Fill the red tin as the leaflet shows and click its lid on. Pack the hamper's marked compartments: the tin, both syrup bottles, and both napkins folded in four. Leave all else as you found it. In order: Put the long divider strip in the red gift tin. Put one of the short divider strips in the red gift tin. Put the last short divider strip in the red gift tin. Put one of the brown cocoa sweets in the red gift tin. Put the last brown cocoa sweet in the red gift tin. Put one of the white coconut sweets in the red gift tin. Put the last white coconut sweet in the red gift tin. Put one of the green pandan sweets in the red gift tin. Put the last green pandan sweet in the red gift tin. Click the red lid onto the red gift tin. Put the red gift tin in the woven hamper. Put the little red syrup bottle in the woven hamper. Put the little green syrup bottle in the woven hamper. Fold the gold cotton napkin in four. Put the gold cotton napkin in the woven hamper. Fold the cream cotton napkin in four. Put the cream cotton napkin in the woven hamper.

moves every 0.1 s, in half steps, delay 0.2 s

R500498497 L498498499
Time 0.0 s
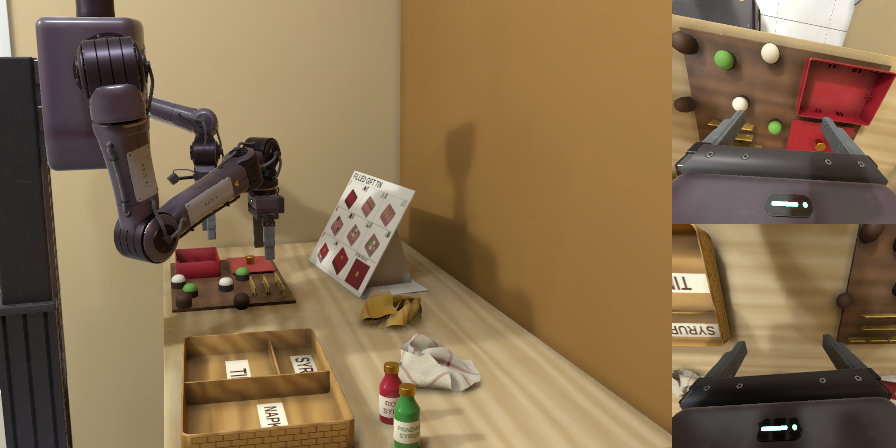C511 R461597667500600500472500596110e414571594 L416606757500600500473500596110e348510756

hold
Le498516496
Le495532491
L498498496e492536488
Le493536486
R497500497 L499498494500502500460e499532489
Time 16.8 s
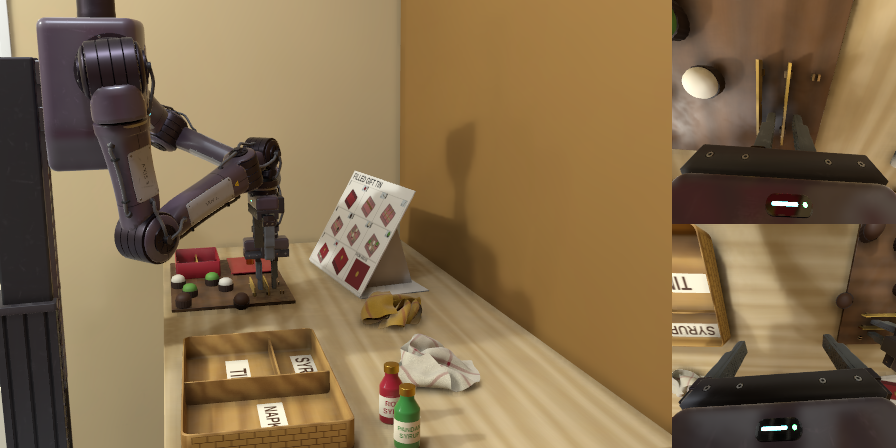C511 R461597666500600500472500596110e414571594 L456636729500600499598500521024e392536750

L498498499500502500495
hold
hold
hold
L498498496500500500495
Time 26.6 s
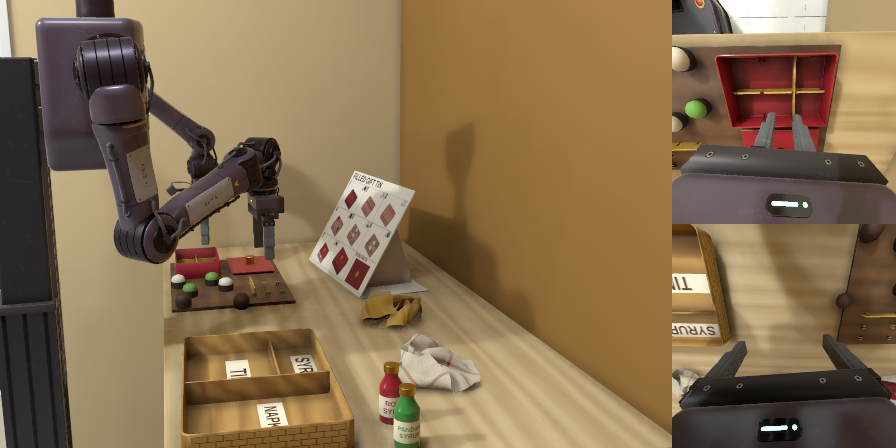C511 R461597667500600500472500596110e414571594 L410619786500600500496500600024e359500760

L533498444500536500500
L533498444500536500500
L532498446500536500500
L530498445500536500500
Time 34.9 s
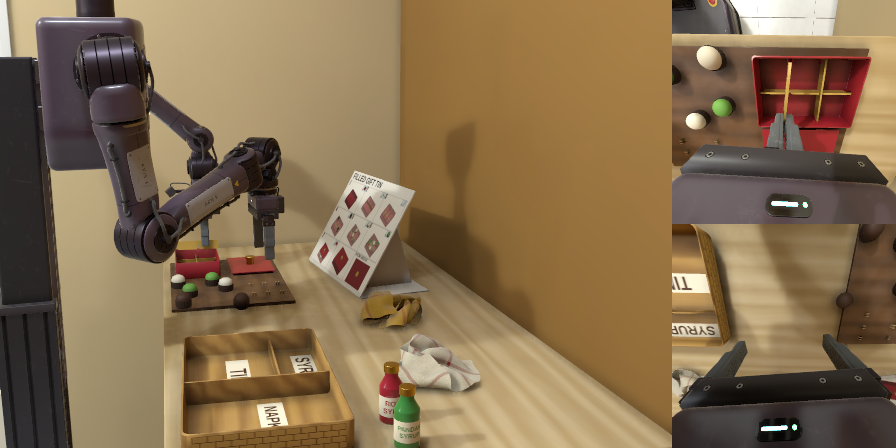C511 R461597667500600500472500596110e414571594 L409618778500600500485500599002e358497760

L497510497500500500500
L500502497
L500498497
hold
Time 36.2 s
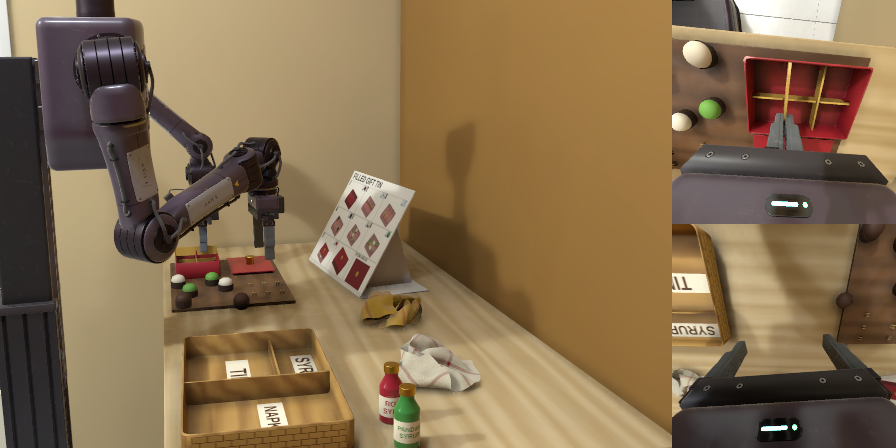C511 R461597667500600500472500596110e414571594 L408623780500600500480500598002e359500760

L500518497
L498518499
L497516497
L497512497
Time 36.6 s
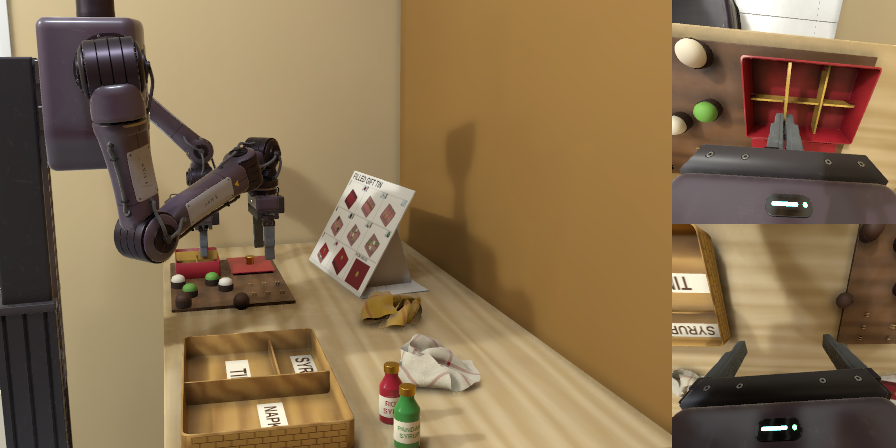C511 R461597667500600500472500596110e414571594 L408626780500600500480500598002e360503760

L498510499
L500510497
L500512497
L498512499
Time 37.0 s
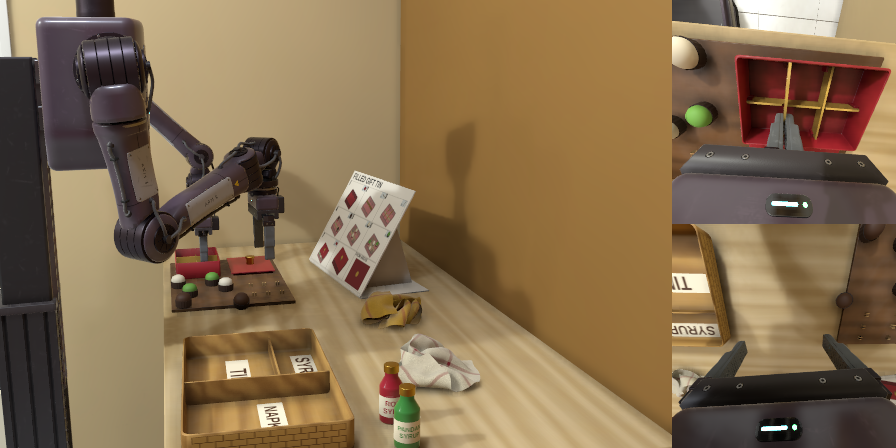C511 R461597667500600500472500596110e414571594 L408630780500600500480500598002e361506760

L500510497
L498510496
L500510497
L498510499
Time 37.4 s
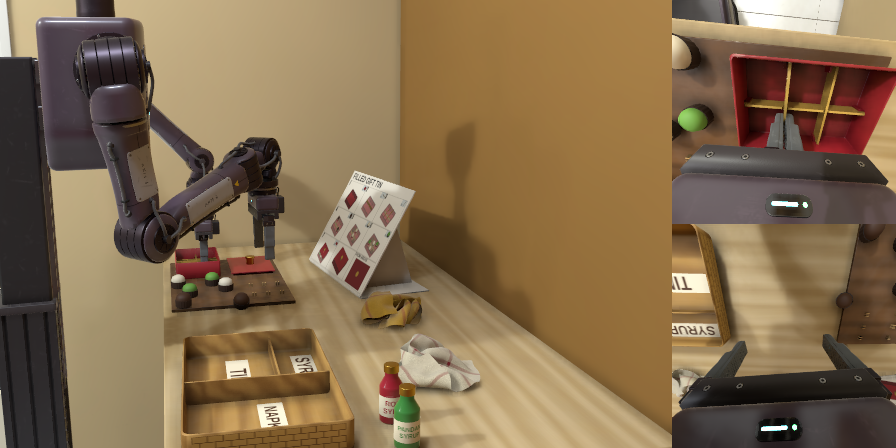C511 R461597667500600500472500596110e414571594 L408633780500600500480500598002e361509760

hold
hold
hold
hold
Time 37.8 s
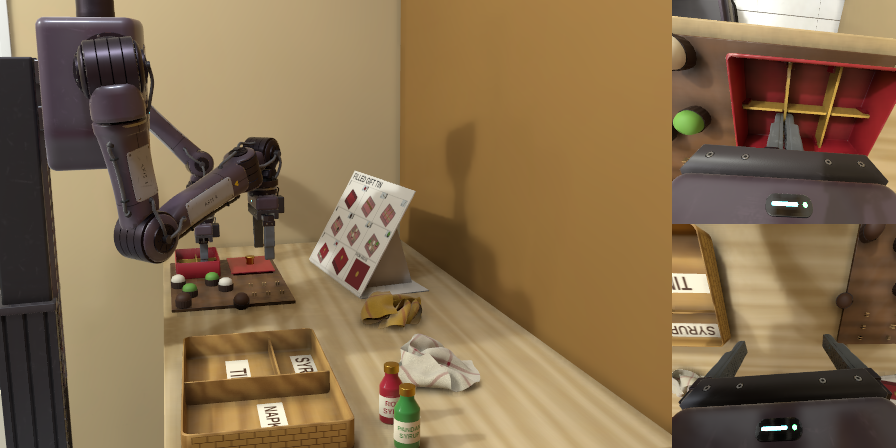C511 R461597666500600500472500596110e414571594 L408635780500600500480500598002e362510760

hold
L500500497500500500522
L500498497
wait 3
L497496497
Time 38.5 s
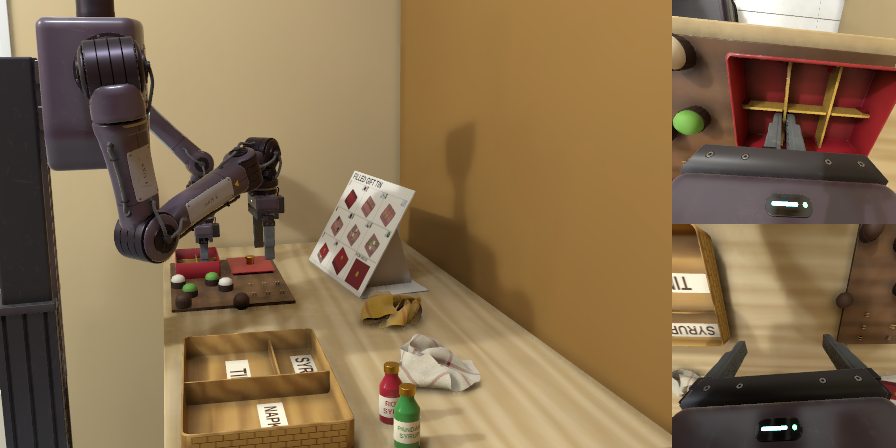C511 R461597667500600500472500596110e414571594 L408635780500600500480500598021e362510760

L497486497
L497476497
L498464499
L500456497
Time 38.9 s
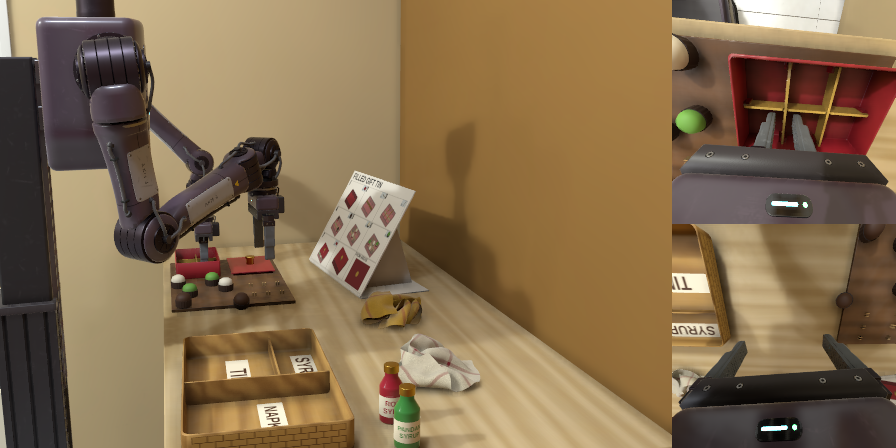C511 R461597667500600500472500596110e414571594 L408632780500600500480500598024e361508760

L500458497
L498468499
L498482499
hold
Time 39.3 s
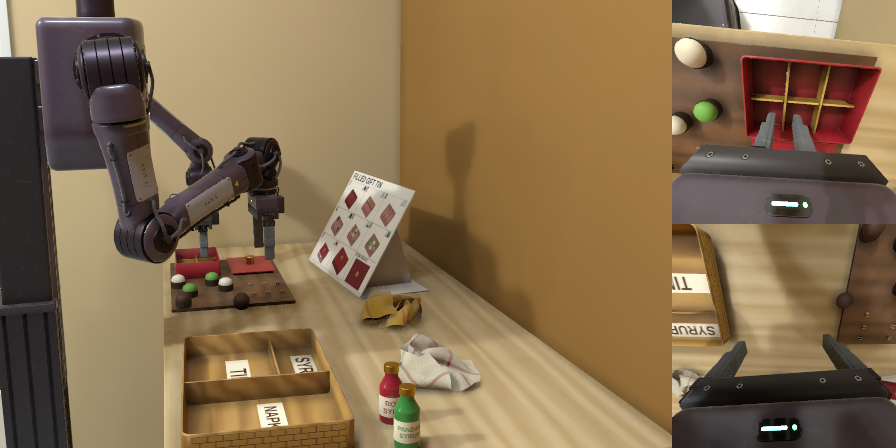C511 R461597667500600500472500596110e414571594 L408624780500600500480500598024e359501760

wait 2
R500500497
R508500496501500496500
R519504495502498488500
R535508492501496483500
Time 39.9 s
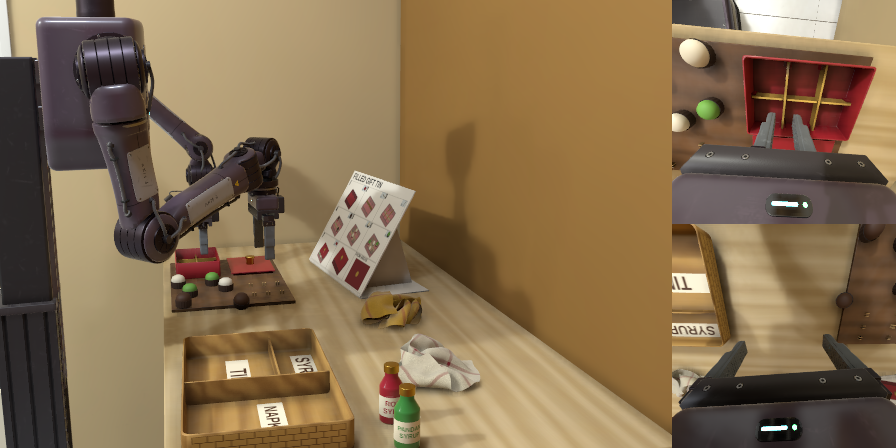C511 R461597667500600500472500596110e414571593 L408624780500600500480500598024e359501760

R550510492502494476500
R562510491503492471500e541496469
R571512489504490467500e546494463
R580512485505488465500e558490452
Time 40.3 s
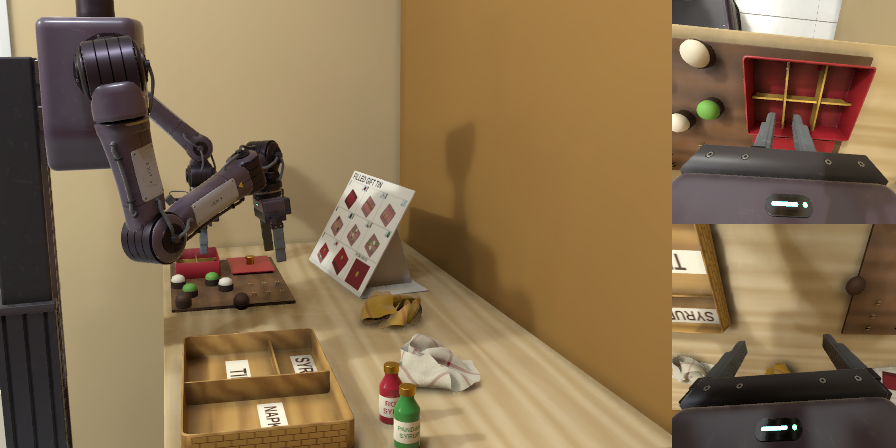C511 R468599666513599501470503595110e419571589 L408624780500600500480500598024e359501760

R585510482505484465500e566484443
R587510476507480467500e569476438
R584512468506478471500e569466432
R581512455505476478500e568456427
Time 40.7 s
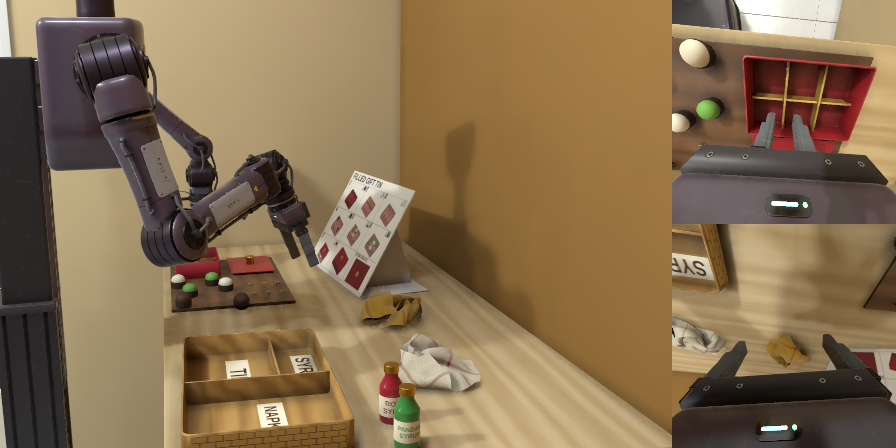C511 R486602663537593506462509592110e431569578 L408624780500600500480500598024e359501760

R575514440503476484500e565448424
R568518424499478492500e561440423
R560518405497482500500e554434422
R551514384495488509500e544428425
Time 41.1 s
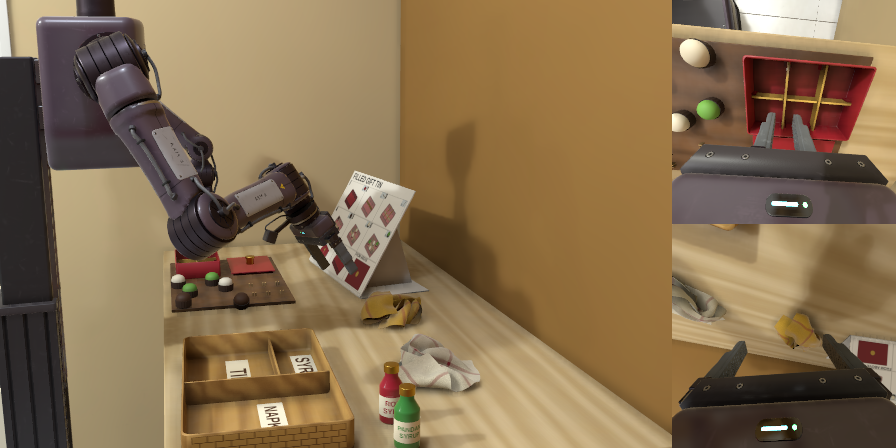C511 R504605654551584517449514585110e446559562 L408624780500600500480500598024e359501760

R541510365493494515500e533424426
R528506352492502522500e523420431
R516498345491508526500e514422436
R503488342491514529500e506424443
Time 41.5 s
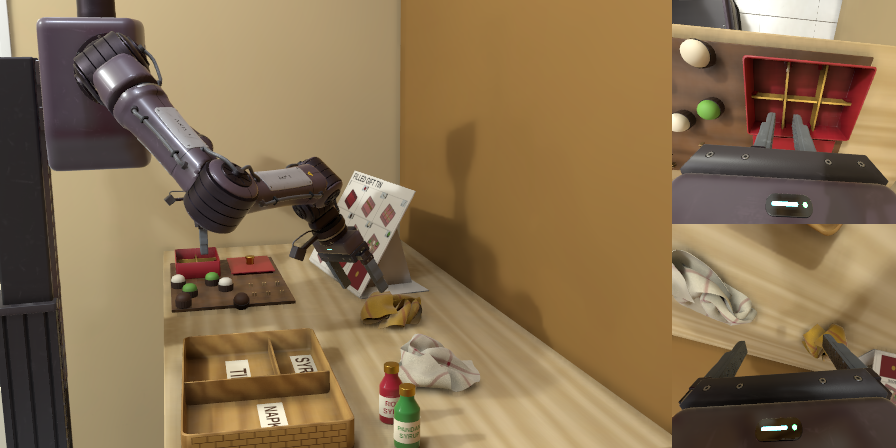C511 R515608630545587518440515579110e455543544 L408624780500600500480500598024e359501760

R489482343490520531500e498430449
R479474353492524532500e492438457
R472470368493528531500e488444461
R466468387496528527500e487452469
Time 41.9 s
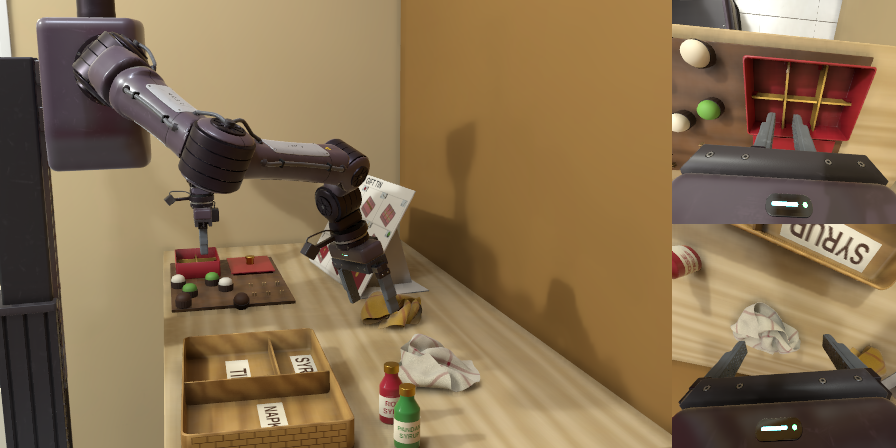C511 R516606592524597507448507585110e455523527 L408624780500600500480500598024e359501760

R464470405497526523500e485462474
R469474425498522519500e487472481
R475480446499518514500e492480488
R482484465498512509500
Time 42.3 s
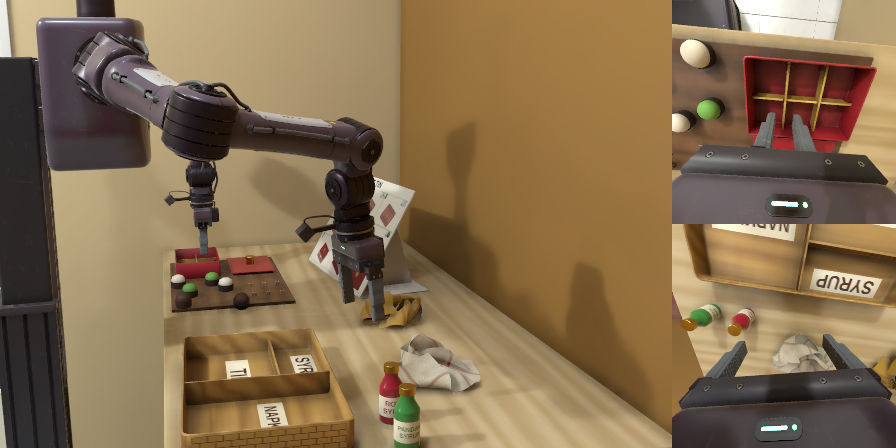C511 R510600570508600502464501593110e451515521 L408624779500600500480500598024e359501760

R490492484498504506500
R495498496
R497500500500500500500
hold
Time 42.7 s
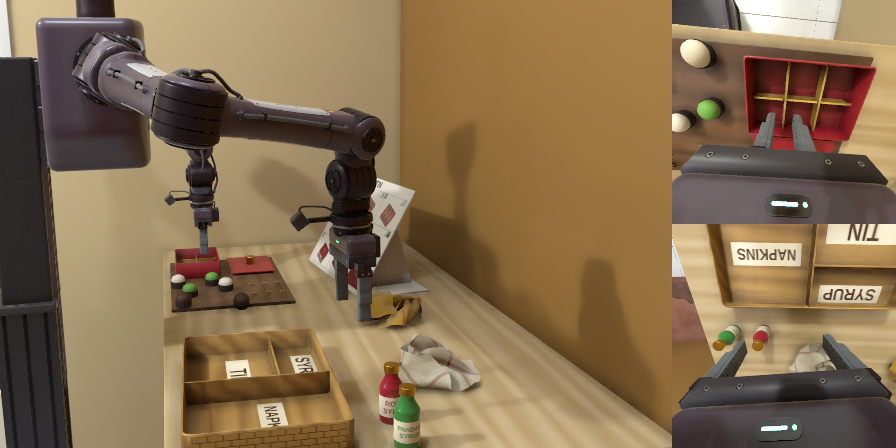C511 R506597562500600500472500596110e449511518 L408624779500600500480500598024e359501760

hold
hold
hold
hold
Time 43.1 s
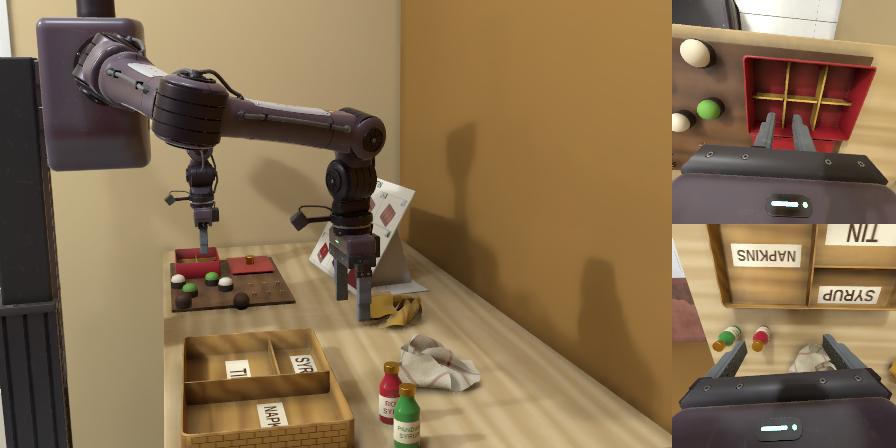C511 R506597562500600500472500596110e449511518 L408624779500600500480500598024e359501760

R497498497
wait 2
R498500499
L500498497500500500534
L503494487500506500500
L510492472500516500500
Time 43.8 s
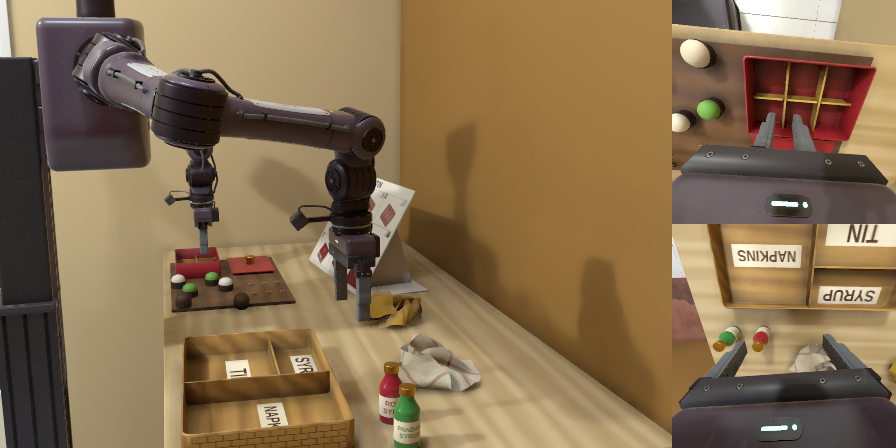C511 R506597562500600500472500596110e449511518 L408624779500600500480500598024e359501760

L518488456500524500500
L526484444500532500500
L527484439502536501500
L525490438505536504500
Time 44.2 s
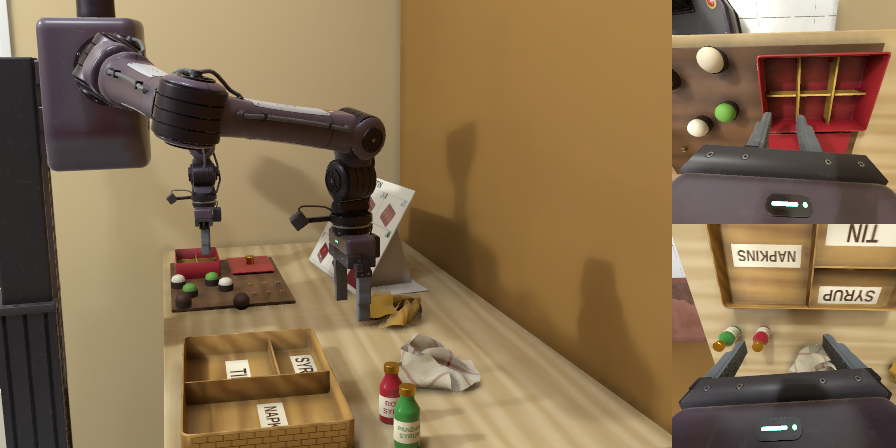C511 R506597562500600500472500596110e449511518 L412622772500600500494500600043e359501760

L522494438508534506500
L523498441509532508500
L521500443511532509500
L519500443512532507500e531544497
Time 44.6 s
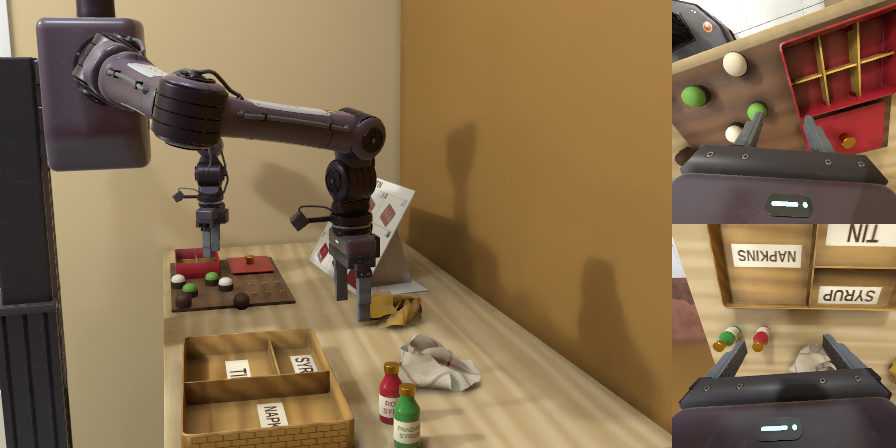C511 R506597562500600500472500596110e449511518 L418620757496600505523496597058e361506760

L519500443512532507500
L520500444511532509500
L520502441511532509500
L521502443511532509500
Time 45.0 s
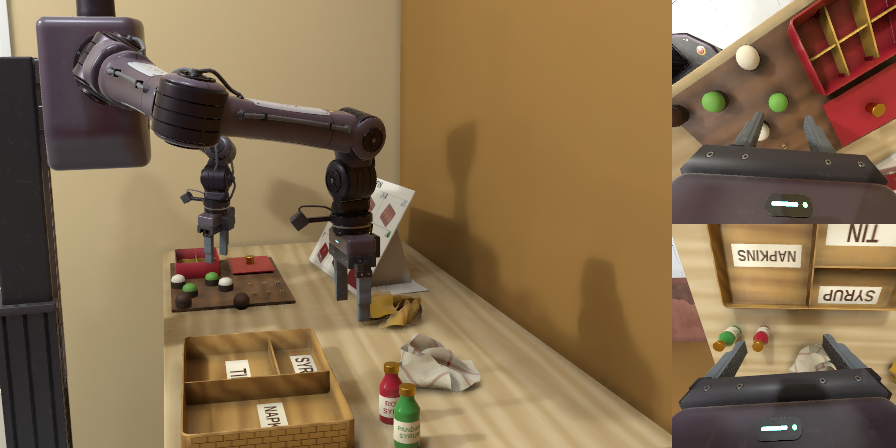C511 R506597562500600500472500596110e449511518 L423620745492599515547490588058e368516759

L523502441511532509500e564554483
L520502441511532509500e574540483
L520500447511530509500e587518486
L518500453509526508500e598492488
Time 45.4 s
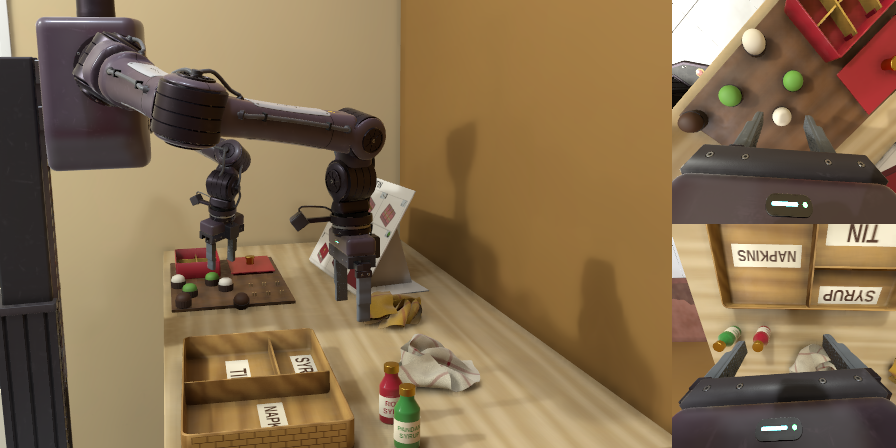C511 R506597562500600500472500596110e449511518 L427621734491597524565487575058e376525757

L517500454509526508500e608476485
L516500449509528508500e621470473
L519500446511530509500e628474455
L520500447512532510500e624476441
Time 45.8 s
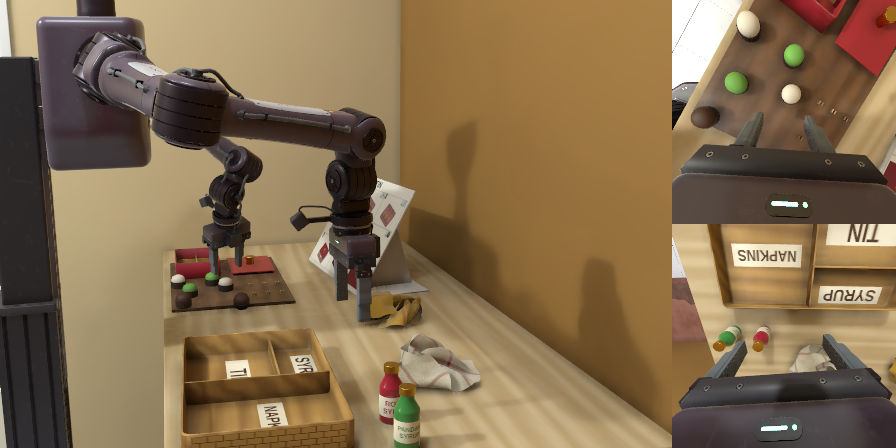C511 R506597562500600500472500596110e449511518 L432621723492594533580487558058e397525754

L520500447511532509500e614476428
L520500447511532509500e600482419
L520504447511530509500e587488414
L518510453509526508500e570494415
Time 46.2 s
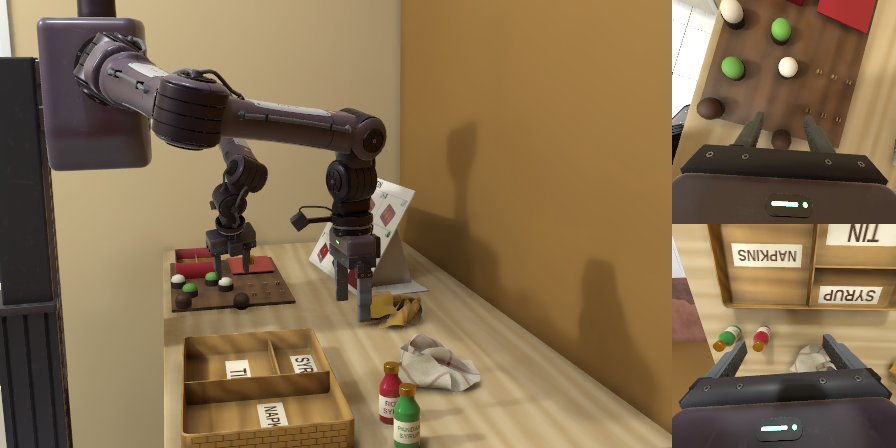C511 R506597561500600500472500596110e449511518 L437621711495590543593488536058e423519742

L515516460506520505500e550496430
L510526472e534500443
L508532481e523502457
L506526487
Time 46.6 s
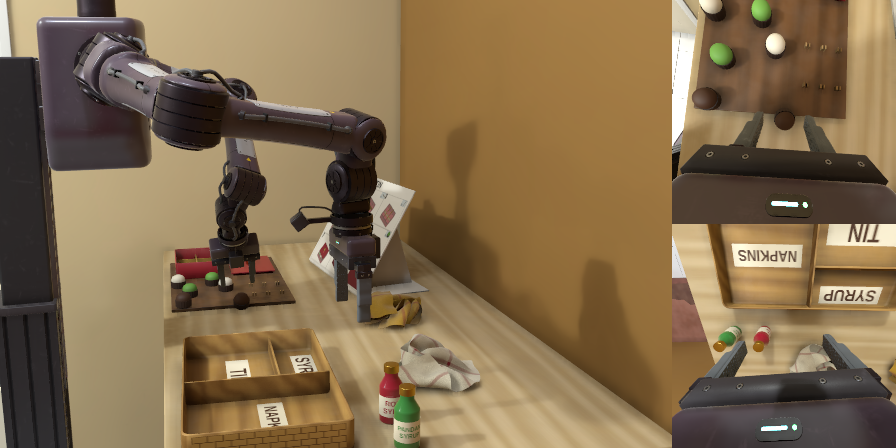C511 R506597561500600500472500596110e449511518 L441624701498587549598492518058e438517724

L502518491
hold
L497502500
hold
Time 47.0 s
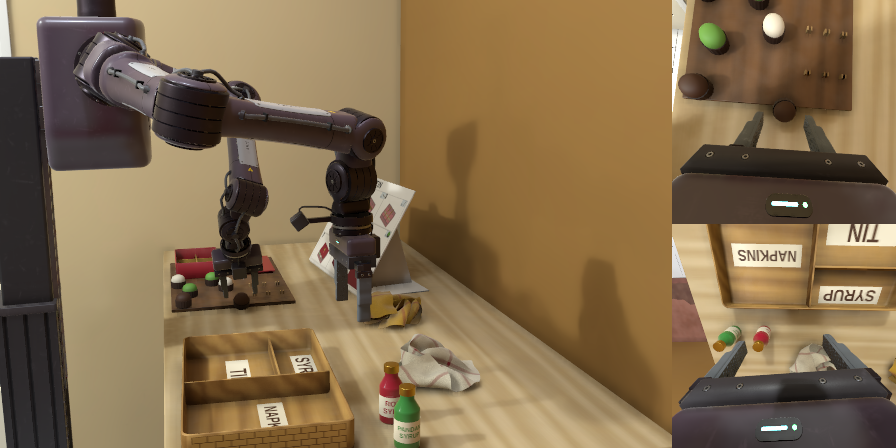C511 R506597561500600500472500596110e449511518 L443630698498587549598492519058e442519717

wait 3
L497500503
hold
L497500503
hold
hold
